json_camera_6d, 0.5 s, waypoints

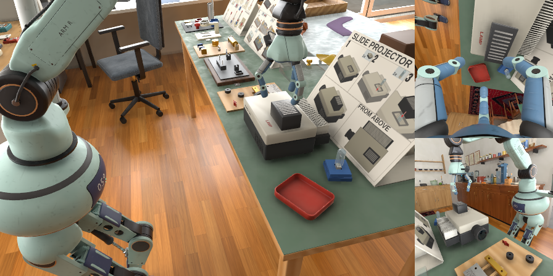R 197 -117 778, 5 85 52, 99 4 -15, 78, tips 0 -47 146, 41 24 146, -41 24 146. Base. Camera 597, -7 -80 -59
{"arm": {"position": [0.197, -0.117, 0.778], "rotation": [0.149, -0.523, 0.839, 0.988, 0.036, -0.153], "gripper": 0.078, "thumb": [0.000, -0.047, 0.146], "index": [0.041, 0.024, 0.146], "middle": [-0.041, 0.024, 0.146]}, "base": [0.000, 0.000, 0.000]}

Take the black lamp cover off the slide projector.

{"arm": {"position": [0.219, -0.122, 0.791], "rotation": [0.341, -0.579, 0.741, 0.937, 0.149, -0.315], "gripper": 0.078, "thumb": [0.000, -0.047, 0.147], "index": [0.041, 0.024, 0.146], "middle": [-0.041, 0.024, 0.146]}, "base": [0.000, 0.000, 0.000]}
